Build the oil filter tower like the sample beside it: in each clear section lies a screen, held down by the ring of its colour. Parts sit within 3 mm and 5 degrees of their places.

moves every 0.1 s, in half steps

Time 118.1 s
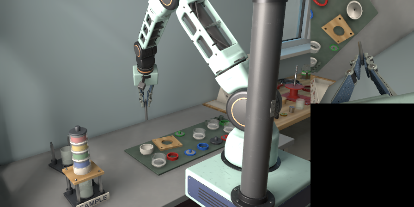C519 R483612564495590544401500488011e515499467

R411500441500496500500
R412500442499496502500
R412500442500496500500
R412500442500496500500
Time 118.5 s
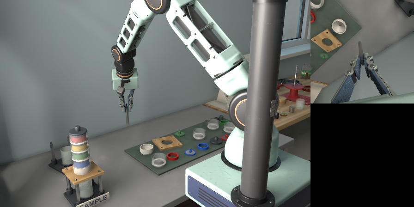C519 R463612551494590544401500485011e506500458

R411500441500496500500
R412500442500496500500
R411500441499496502497
R411500441499496502497
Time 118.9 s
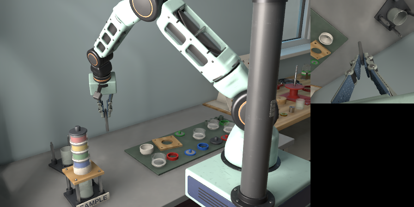C519 R444612538492590543402500483011e498504450

R412500442500496500497
R412502442500496500500
R410504443502496501497
R412510444502496501497
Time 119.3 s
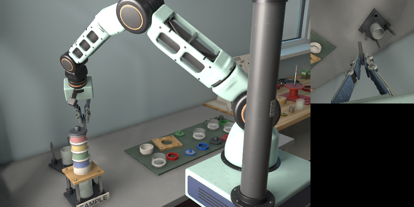C519 R424613525491590543402500480011e491510443

R414524443499494502500
R421538448499496502497e459552479
R437560460500496500497
R456578471
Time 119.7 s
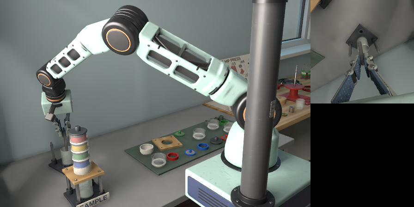C519 R409623514490590543403501477011e482521438

R479572488
R495552497501500503497
R500528500499500502497
R500512500499500502497
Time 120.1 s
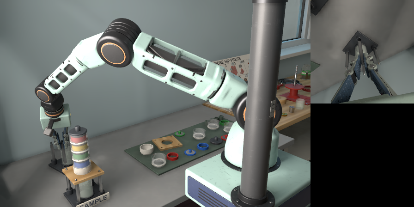C519 R407633513490590543403500477011e478529438

R500502500499500502497
hold
hold
R502500501500500500497
R502500501501500498497
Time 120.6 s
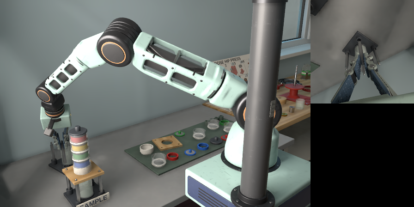C519 R407634513489590543403499477011e478528438

hold
R498500499500500500497
R500502500500500500497
R500508500500500500497
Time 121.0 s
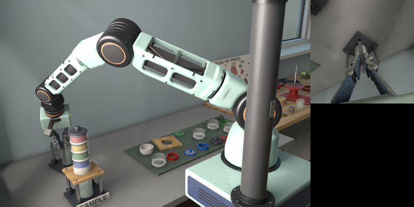C519 R407634513490590543403500477011e478529438

R498518499
R498520499500500500497
R500520500
R501522498500500500497
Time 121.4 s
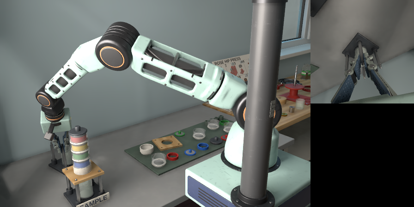C519 R407638513490590543403500477011e477531439

R501524498
R500516500500500500497
R500506500500500500497
R500500500500500500497
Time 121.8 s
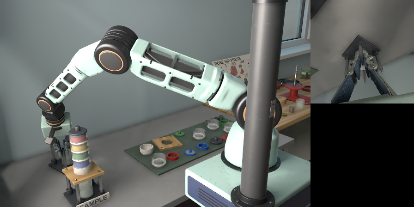C519 R407641513490590543403500477011e476533439

R500500500500500500497
R500500500500500500510
hold
hold
hold
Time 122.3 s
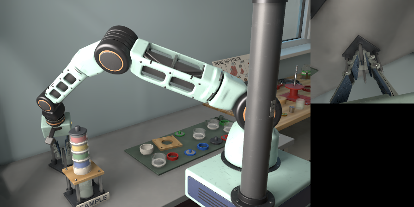C519 R407641513490590543403500477021e476533439

R500496500
R500478500
R500456500
R500438500
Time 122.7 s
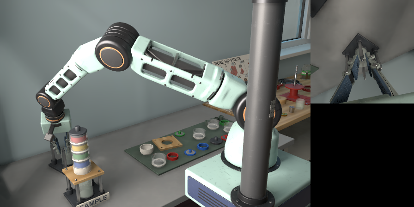C519 R407638513490590543403500477021e477530438

R507430503500500500512
R532434517498498499500
R563444531496498500525
R584460543494496499500
